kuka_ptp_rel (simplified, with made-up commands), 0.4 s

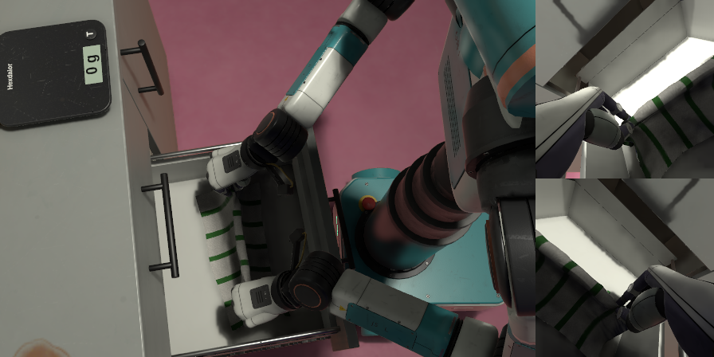R joints 11 27 -55 97 -14 -52 56, 384 -55 444, 0 0 -100, 98 20 0, 0, tips 16 41 122, 22 53 121, 4 49 124, -12 47 120, -27 59 108. L joints -14 18 -23 105 -23 -50 53, 337 165 445, 0 -1 -100, -98 -20 0, 0, tips 20 -50 119, 24 -62 123, 5 -39 119, -12 -49 119, -28 -51 106. Torso joints 261. Camera 312 282 1497, 0 -32 -95, -100 1 0

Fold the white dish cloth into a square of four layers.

R: PTP_REL {A1 -6.92, A2 4.14, A3 0.65, A4 13.36, A5 -3.71, A6 -7.33, A7 1.50}
R: SET_little({little_x -0.2, little_y -1.2, little_z -0.2})
L: PTP_REL {A1 -8.16, A2 3.06, A3 -0.57, A4 11.80, A5 -1.81, A6 -3.80, A7 0.11}
L: SET_thumb({thumb_x 0.5, thumb_y -1.5, thumb_z -0.4})
L: SET_index({index_x 0.1, index_y 1.4, index_z -0.7})
